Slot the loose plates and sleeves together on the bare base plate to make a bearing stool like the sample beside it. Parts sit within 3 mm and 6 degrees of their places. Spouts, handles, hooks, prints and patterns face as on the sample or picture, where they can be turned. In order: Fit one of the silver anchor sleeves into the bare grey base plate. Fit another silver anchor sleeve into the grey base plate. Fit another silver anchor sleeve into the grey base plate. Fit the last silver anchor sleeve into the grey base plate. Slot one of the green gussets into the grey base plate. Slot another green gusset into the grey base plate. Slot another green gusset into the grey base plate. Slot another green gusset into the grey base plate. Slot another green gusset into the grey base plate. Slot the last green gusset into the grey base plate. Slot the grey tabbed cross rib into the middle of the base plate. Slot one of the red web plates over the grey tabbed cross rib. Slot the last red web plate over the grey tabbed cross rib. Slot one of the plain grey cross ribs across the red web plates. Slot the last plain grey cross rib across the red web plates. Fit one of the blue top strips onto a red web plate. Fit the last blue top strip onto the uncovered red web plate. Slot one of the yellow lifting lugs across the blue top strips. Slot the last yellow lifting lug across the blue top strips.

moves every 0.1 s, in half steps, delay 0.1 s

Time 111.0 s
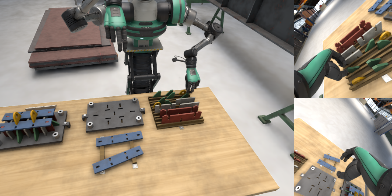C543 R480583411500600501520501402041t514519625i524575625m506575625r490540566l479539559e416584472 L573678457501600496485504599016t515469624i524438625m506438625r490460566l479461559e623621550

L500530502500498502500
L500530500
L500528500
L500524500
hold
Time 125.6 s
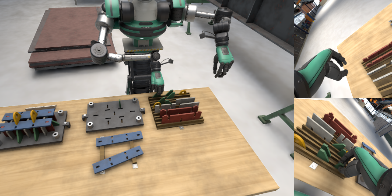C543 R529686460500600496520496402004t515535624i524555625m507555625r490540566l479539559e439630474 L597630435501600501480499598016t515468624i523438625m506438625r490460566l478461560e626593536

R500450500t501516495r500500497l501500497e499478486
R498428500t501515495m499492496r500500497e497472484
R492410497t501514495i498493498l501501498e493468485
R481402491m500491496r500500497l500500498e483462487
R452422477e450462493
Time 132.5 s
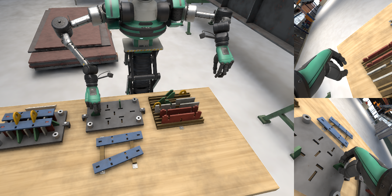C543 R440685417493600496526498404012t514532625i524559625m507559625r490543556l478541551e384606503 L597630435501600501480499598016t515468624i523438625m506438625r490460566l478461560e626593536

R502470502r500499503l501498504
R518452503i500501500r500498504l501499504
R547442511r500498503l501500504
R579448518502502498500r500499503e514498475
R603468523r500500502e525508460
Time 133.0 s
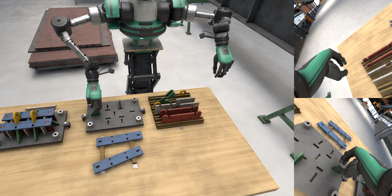C543 R446675419493600496526498404013t515532625i524561625m507561625r490540564l479539558e384605501 L597630435501600501480499598016t515468624i523438625m506438625r490460566l478461560e626593536

R614490526500502496500l500500501e538520448
R618500528500502496500
R616498526500502496500r500500501
R616496526500502498500
R618496528500504498500
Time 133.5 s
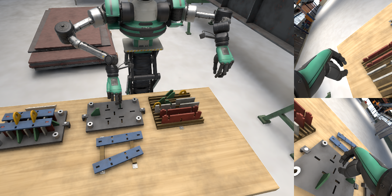C543 R471672424495600497524498403013t515532625i524561625m507561625r490540566l478539560e393610491 L597630435501600501480499598016t515468624i523438625m506438625r490460566l478461560e626593536

R618498528500504496500e576530445
R616498528e582526448
R616496526498502496500e588524452
R616498528e595526458
R616496526498504496500e603522463
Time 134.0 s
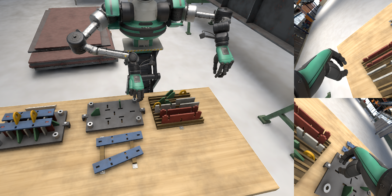C543 R501672431498600497522498402013t515532625i524561625m507561625r490540566l478539560e413618477 L597630435501600501480499598016t515468624i523438625m506438625r490460566l478461560e626593536

R616496528
R616496528500502496500
R612502526500502496500
R603512523e599514495
R577522519498502498500e576512501
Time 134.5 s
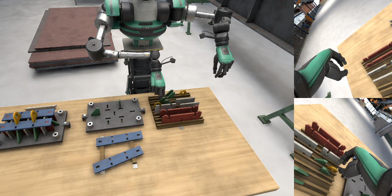C543 R530671438500600497520497402013t515532625i524561625m507561625r490540566l478539560e439623471 L597630435501600501480499598016t515468624i523438625m506438625r490460566l478461560e626593536

R543528511e542510505
R516528505
hold
R498504500
hold
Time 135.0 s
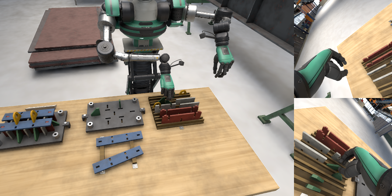C543 R541677441501600496519496402013t515532625i524561625m507561625r490540566l478539560e450625472 L597630435501600501480499598016t515468624i523438625m506438625r490460566l478461560e626593536

hold
hold
R498516500
R496532498
R496540498
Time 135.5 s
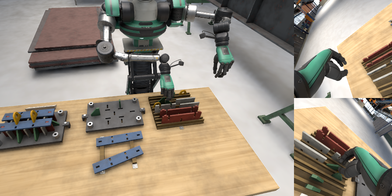C543 R541678441501600496519496402013t515532625i524561625m507561625r490540566l478539560e449626472 L597630435501600501480499598016t515468624i523438625m506438625r490460566l478461560e626593536

R500534498
R500522500
R500508500
hold
hold
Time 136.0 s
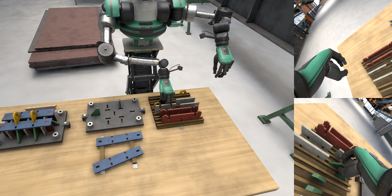C543 R541685440501600496519496402013t515532625i524561625m507561625r490540566l478539560e449629473 L597630435501600501480499598016t515468624i523438625m506438625r490460566l478461560e626593536

R500502500t500506500i500496500m500495500
hold
Rt500506500i500496500m500495500
Rt500502500i500495500m500494500
Rt501504499i500499500m499498499
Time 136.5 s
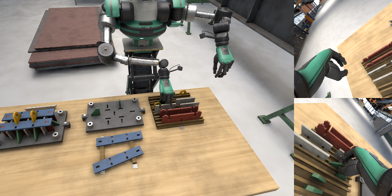C543 R541685440501600496519496402005t515537625i524558625m507557626r490540566l478539560e450629473 L597630435501600501480499598016t515468624i523438625m506438625r490460566l478461560e626593536

Rt501510496i499497498m499497497r500501498l500500498
Rt502516494i498496497m499495496r500500497l501500497
R500498500i498494497m500493496r500500497
R500486500m500493497r500500497l501501497
R500468500r500500497
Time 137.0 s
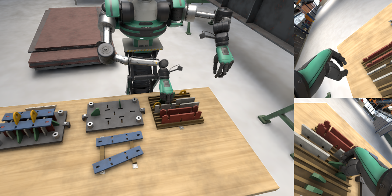C543 R541685440501600496519496402003t515539624i523557625m506556625r490540563l479539557e450629473 L597630435501600501480499598016t515468624i523438625m506438625r490460566l478461560e626593536

R500444500t501513495r500500497l500500498e495476488
R498424500r500500497l500500498e493468483
R490404497e487462481
R476398494r500501497l500501498e477462482
R443418486e445468488
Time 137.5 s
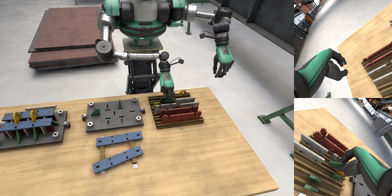C543 R539668440501600496519496402003t515539624i523557625m507556625r490540559l479540553e447621469 L597630435501600501480499598016t515468624i523438625m506438625r490460566l478461560e626593536

R409452478e414478500
R388480472r500501499l500501498e393486511
R382492472e388488522
R382500472502500500500e390486530
R384500472t500513496r499501499e395482539
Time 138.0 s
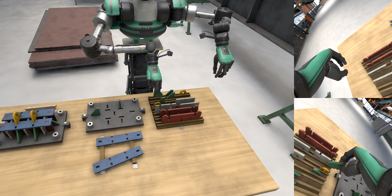C543 R518659435501600496519496402003t515539624i523557625m507556625r490542557l478542551e427618471 L597630435501600501480499598016t515468624i523438625m506438625r490460566l478461560e626593536

R384500472e399480545
R386506474e406480550
R399532477e424490549
R421560480e449502543
R457576489e476514526
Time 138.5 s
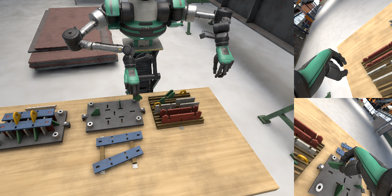C543 R490662428502600497519496402003t515539624i523557625m507556625r490542556l478542551e403613482 L597630435501600501480499598016t515468624i523438625m506438625r490460566l478461560e626593536

R484576497e497520512
R500560502
R502538500
R500516500
hold
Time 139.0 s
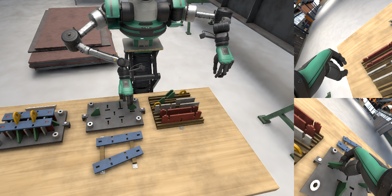C543 R485678426501600497519497402003t515539624i523557625m507556625r490542556l478542551e401618486 L597630435501600501480499598016t515468624i523438625m506438625r490460566l478461560e626593536

hold
hold
hold
hold
R502504500500498500500
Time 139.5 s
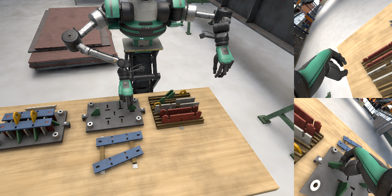C543 R485679426502600497518497402003t515539624i523557625m507556625r490542556l478542551e401618486 L597630435501600501480499598016t515468624i523438625m506438625r490460566l478461560e626593536

R502506500500496498500
R500508500500496496500
R500506500
R500504500500498498500
hold
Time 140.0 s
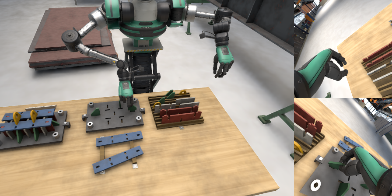C543 R485680426503600497520496402003t515539624i523557625m507556625r490542556l478542551e400618487 L597630435501600501480499598016t515468624i523438625m506438625r490460566l478461560e626593536

hold
hold
hold
R498500502
R498502502500498498500
R498506502
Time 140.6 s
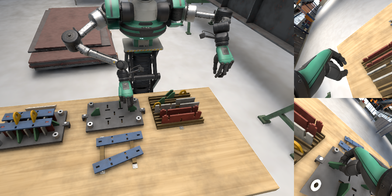C543 R485681426504600497521496402003t515539624i523557625m507556625r490542556l478542551e400618487 L597630435501600501480499598016t515468624i523438625m506438625r490460566l478461560e626593536

R500508500
R500510500
R500512502
R500512502
hold
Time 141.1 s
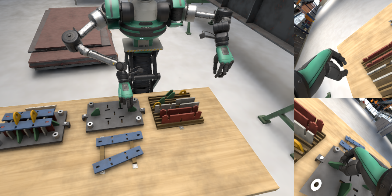C543 R485683426504600497522496403003t515539624i523557625m507556625r490542556l478542551e400619487 L597630435501600501480499598016t515468624i523438625m506438625r490460566l478461560e626593536

R500502500
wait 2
Rt500508497i500497499m499496498
R498498500t500501500i500499500m500499500
Rt500499500i500501500m500501500
Rt500499500i500502500m500502500
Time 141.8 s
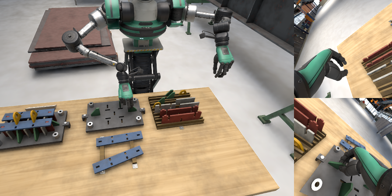C543 R485684426505600497522496402004t515538624i523558625m506557625r490542556l478542551e400619487 L597630435501600501480499598016t515468624i523438625m506438625r490460566l478461560e626593536

Rt500498500i500502500m500502500
Rt500498500i500503500m500503500
Rt500496500i500503500m500504500
Rt500496500r500500503l500498504
Rr500499504l500499503
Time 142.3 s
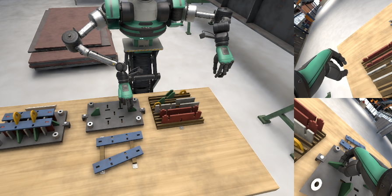C543 R485684426505600497522496402011t515535625i523561625m507561625r490542556l478542551e400619487 L597630435501600501480499598016t515468624i523438625m506438625r490460566l478461560e626593536

R502488500r500498507l501498505
R504472502r500500504l501499503
R520454507r500500503
R545444517r500500502l500500502
R574450527498502502500r500500502e545502463
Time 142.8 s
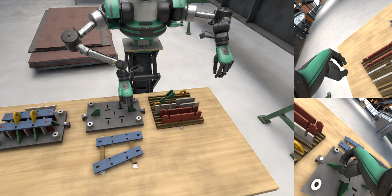C543 R486679427505600497522496402015t514532625i523562625m506563625r490541563l478539556e400618487 L597630435501600501480499598016t515468624i523438625m506438625r490460566l478461560e626593536

R596470537r500500502l500500502e567514455
R608488540500502502500e583524454
R611496542500502502500r500499501l501500501e595530458
R611496542l501500501e601526465
R609496542500502502500e604522471
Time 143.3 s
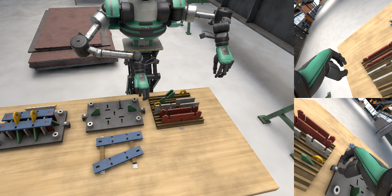C543 R509672435503600496520496402015t514532625i523562625m506563625r490541565l478539559e417622477 L597630435501600501480499598016t515468624i523438625m506438625r490460566l478461560e626593536

R604502539e604520479
R596512537498502502500e597520489
R572522529e572518497
R541530517
R514526505
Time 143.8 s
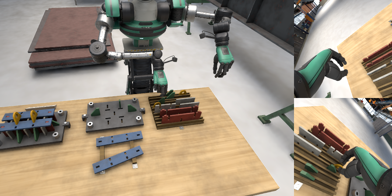C543 R534675445501600495519495402015t515532625i523562625m506563625r490540566l479539559e443628473 L597630435501600501480499598016t515468624i523438625m506438625r490460566l478461560e626593536

R500514500
R498504500
hold
hold
hold
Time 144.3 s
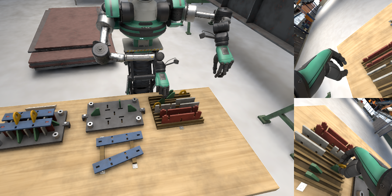C543 R535678446501600495519495402015t514532625i523562625m506563625r490540566l479539559e443629473 L597630435501600501480499598016t515468624i523438625m506438625r490460566l478461560e626593536

hold
hold
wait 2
R498514500502498500500
R498530500
R496540500
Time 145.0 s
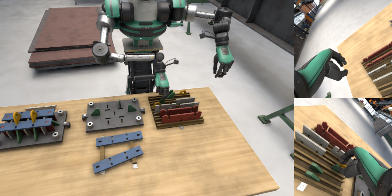C543 R534680446501600496520496402015t514532625i523562625m506563625r490540566l479539559e442630474 L597630435501600501480499598016t515468624i523438625m506438625r490460566l478461560e626593536

R500536500
R500522500
R500508500
R500500500500500500500
hold
hold
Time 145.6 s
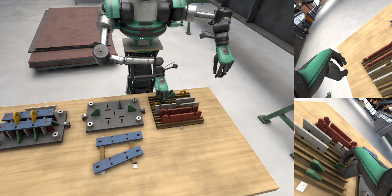C543 R534685445501600496520496402015t515532625i523562625m506563625r490540566l479539559e443632475 L597630435501600501480499598016t515468624i523438625m506438625r490460566l478461560e626593536

Rt500506500i500496501m500495500
R500500500
Rt500506500i500495500m500495500
Rt500506500i500493500m500494500
Rt500501500i500493500m500499500
Rt501504499i500498499m500498499
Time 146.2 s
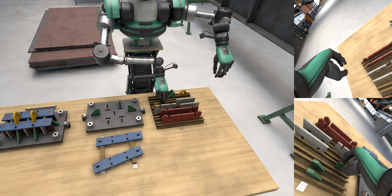C543 R534685445501600496520496402005t514537626i524557627m507557626r490540566l479539559e443632475 L597630435501600501480499598016t515468624i523438625m506438625r490460566l478461560e626593536

R500502500t502511496i499497497m499496497r500500499l500500499
R500500500t502517494i499495497m499494497r500500497l500500497
R500488500t502517494i498493497m499493497l501500497
R498470500t502515494r500500497
R500446500m500492496r500500497l501501498e497476486
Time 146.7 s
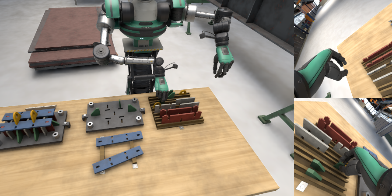C543 R534684445501600496520496402003t515539625i524557626m506557626r490540563l479539557e442631475 L597630435501600501480499598016t515468624i523438625m506438625r490460566l478461560e626593536

R498426500t502514495l500500498
R490408497i499492497r500500497l500500498
R478402496502502500500m499493497l500500498
R466424496500514500500r500501497l500501498
R456456493500526502500e486484495
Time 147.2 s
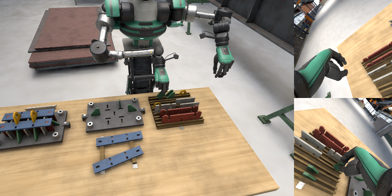C543 R532667445501600496520496402003t515539624i524556625m506557625r490540559l479540554e440625471 L597630435501600501480499598016t515468624i523438625m506438625r490460566l478461560e626593536

R446482492500536502500e484494499
R439492490500540500500r500501498l500501499e480500503
R431500489500542500500e472506506
R427498489502540500500e469504508
R425498489502540502500r500502499l500501499e469504510
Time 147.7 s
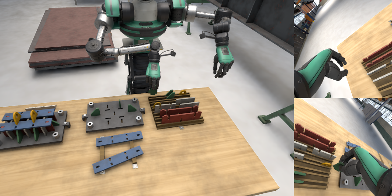C543 R519661443500600496491496401003t515539624i524556625m506557625r490541556l478541552e435624472 L597630435501600501480499598016t515468624i523438625m506438625r490460566l478461560e626593536

R424498491500540502500e469504510
R424498491500542502500e469504510
R425500489500542502500e467500510
R427498487500542500500e464476501
R427498489500540500500e460450493
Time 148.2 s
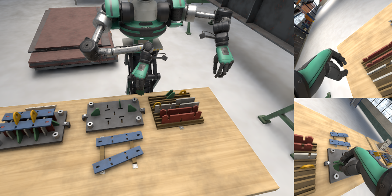C543 R500661440498600497456496410003t515539624i524556625m506557625r490543556l478542551e427625474 L597630435501600501480499598016t515468624i523438625m506438625r490460566l478461560e626593536

R425498489500540502500e461438489
R425496489502540502500e464440494
R427496489502540500500e466450500
R427496489500540500500e464456505
R425500489500540500500e467464508
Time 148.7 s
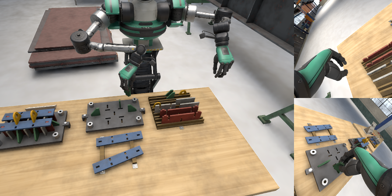C543 R481660437497600498428496431003t515539624i524556625m506557625r490543556l478542551e417612473 L597630435501600501480499598016t515468624i523438625m506438625r490460566l478461560e626593536

R425498489502542500500e469466510
R425498489502542500500e473472510
R429496489500540502500e475472510
R439502490500540502500e483480507
R451506491500538500500e490478503
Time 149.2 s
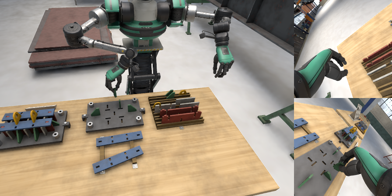C543 R460661434496600499407496464003t515539624i524556625m506557625r490543556l478542551e408603476 L597630435501600501480499598016t515468624i523438625m506438625r490460566l478461560e626593536

R454532493502528500500e492482503
R456556493500516500500e492496505
R470572498500508500500e494512506
R486572501e504524500
R498554502e510520497
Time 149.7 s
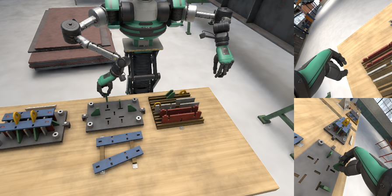C543 R451670432496600500402496481003t515539624i524556625m506557625r490543556l478542551e406602477 L597630435501600501480499598016t515468624i523438625m506438625r490460566l478461560e626593536

R502536500
R502516500
hold
Rt501514495
hold
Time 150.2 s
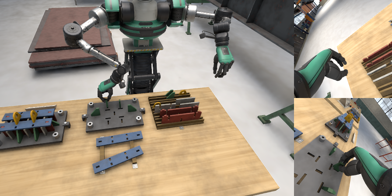C543 R451679432496600500402496481003t515539624i524556625m506557625r490543556l478542551e408605477 L597630435501600501480499598016t515468624i523438625m506438625r490460566l478461560e626593536

hold
hold
hold
R500496500
hold
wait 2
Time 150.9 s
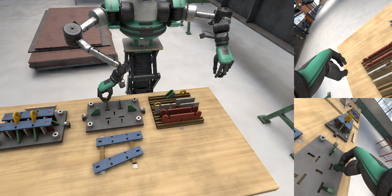C543 R451679432496600500402496481003t514539624i524556625m506557625r490543556l478542551e408605477 L597630435501600501480499598016t515468624i523438625m506438625r490460566l478461560e626593536

R500500500502500502500
R500504500502502502500
R502506502504502502500
R502506502504504502500
R502504502504504502500
R500504500
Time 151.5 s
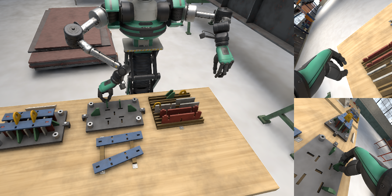C543 R451680432495600502402495483003t514539624i524556625m506557625r490543556l478542551e409605476 L597630435501600501480499598016t515468624i523438625m506438625r490460566l478461560e626593536

hold
hold
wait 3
R500502502502500502500
R500506502
R500510502
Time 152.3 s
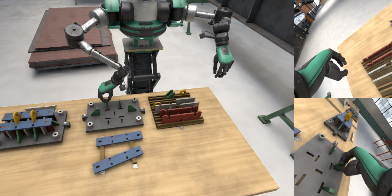C543 R451681433494600504401494484003t514539624i524556625m506557625r490543556l478542551e410606475 L597630435501600501480499598016t515468624i523438625m506438625r490460566l478461560e626593536

R500510500
R500510500
R500510500
R498510502
R498506502
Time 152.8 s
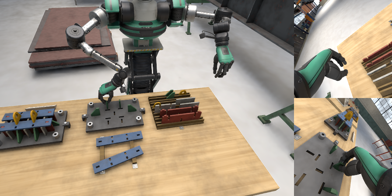C543 R451683433493600504402494484003t514539624i524556625m506557625r490543556l478542551e411607475 L597630435501600501480499598016t515468624i523438625m506438625r490460566l478461560e626593536

hold
hold
Rt500507498i499496499m500496498
R500500500t499500500i500499500m500499500
Rt500499500i500501500m500501500
Rt500499500i500502500m500502500
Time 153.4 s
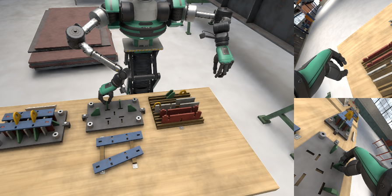C543 R451684433493600504402494484005t514537625i524557626m506557626r490543556l478542551e411608475 L597630435501600501480499598016t515468624i523438625m506438625r490460566l478461560e626593536

Rt500499500i500503500m500503500
Rt500498500i500503500m500503500
Rt500497500i500503500m500503500
Rt500497500r500499501l500500501
Rt501498500r500498504l501498503
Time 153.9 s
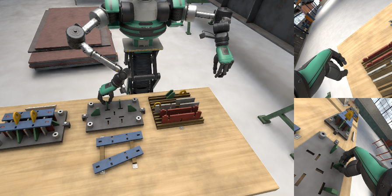C543 R451684433493600504402494484012t514534625i524561626m506561626r490543556l478542551e411608475 L597630435501600501480499598016t515468624i523438625m506438625r490460566l478461560e626593536

R500488500l501498506
R502470502m500499500r500499506l500499503
R514454505500498500500l501498503
R535446508500494500500r500500502l501498503
R549452511500484500500r500500502
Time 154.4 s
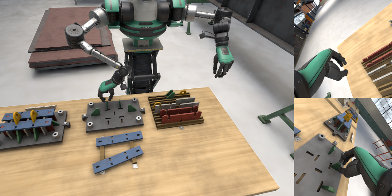C543 R452678433493600504402494483013t515533625i524561626m506561626r490541563l479539556e410606475 L597630435501600501480499598016t515468624i523438625m506438625r490460566l478461560e626593536

R551470512502472498500r500499503e515486489
R557488514502464498500r500500502l500500501e519488487
R569498517502460498500r500500502l500501501e527494484
R581498520500460498500e539498481
R587498522502460496500
